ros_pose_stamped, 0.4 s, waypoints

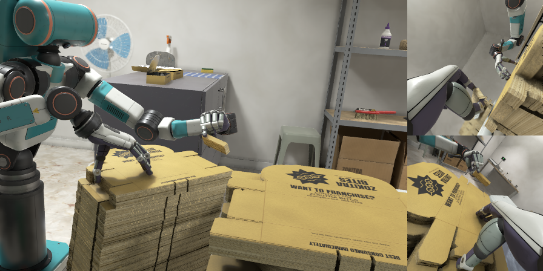R 495 -282 741, 13 6 -99, 84 51 15, 93, tips 15 -13 121, 21 104 119, 4 107 123, -12 106 119, -28 101 98. L 664 -56 789, 9 -90 -42, 39 42 -82, 7, tips 16 -27 122, 15 -65 123, 7 -33 70, -8 -29 64, -17 -31 56. Camera 793 -1056 1064, -13 96 -26, 99 16 7
right_pose: {position: {x: 0.4950, y: -0.2817, z: 0.7413}, orientation: {x: 0.489, y: 0.869, z: 0.061, w: 0.043}}
right_gripper: {position: 0.0931}
right_thumb: {thumb_x: 0.0147, thumb_y: -0.0132, thumb_z: 0.1212}
right_index: {index_x: 0.0213, index_y: 0.1037, index_z: 0.1189}
right_middle: {middle_x: 0.0038, middle_y: 0.1066, middle_z: 0.1225}
right_ring: {ring_x: -0.0125, ring_y: 0.1055, ring_z: 0.1194}
right_little: {little_x: -0.0284, little_y: 0.1015, little_z: 0.0984}
left_pose: {position: {x: 0.6644, y: -0.0562, z: 0.7890}, orientation: {x: 0.142, y: 0.830, z: -0.520, w: 0.145}}
left_gripper: {position: 0.0072}
left_thumb: {thumb_x: 0.0161, thumb_y: -0.0268, thumb_z: 0.1217}
left_index: {index_x: 0.0153, index_y: -0.0652, index_z: 0.1226}
left_middle: {middle_x: 0.0070, middle_y: -0.0327, middle_z: 0.0698}
left_ring: {ring_x: -0.0080, ring_y: -0.0290, ring_z: 0.0639}
left_little: {little_x: -0.0174, little_y: -0.0314, little_z: 0.0565}

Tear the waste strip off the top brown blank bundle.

right_pose: {position: {x: 0.4901, y: -0.2843, z: 0.7228}, orientation: {x: 0.494, y: 0.869, z: 0.032, w: 0.016}}
right_gripper: {position: 0.0884}
right_thumb: {thumb_x: 0.0178, thumb_y: -0.0012, thumb_z: 0.1234}
right_index: {index_x: 0.0213, index_y: 0.1034, index_z: 0.1191}
right_middle: {middle_x: 0.0029, middle_y: 0.0740, middle_z: 0.1244}
right_ring: {ring_x: -0.0126, ring_y: 0.1053, ring_z: 0.1195}
left_pose: {position: {x: 0.6493, y: -0.0719, z: 0.7982}, orientation: {x: 0.209, y: 0.860, z: -0.415, w: 0.208}}
left_gripper: {position: 0.0000}
left_thumb: {thumb_x: 0.0179, thumb_y: -0.0452, thumb_z: 0.1157}
left_index: {index_x: 0.0186, index_y: -0.0468, index_z: 0.1176}
left_middle: {middle_x: 0.0070, middle_y: -0.0328, middle_z: 0.0695}
left_ring: {ring_x: -0.0086, ring_y: -0.0293, ring_z: 0.0623}
left_little: {little_x: -0.0163, little_y: -0.0306, little_z: 0.0578}
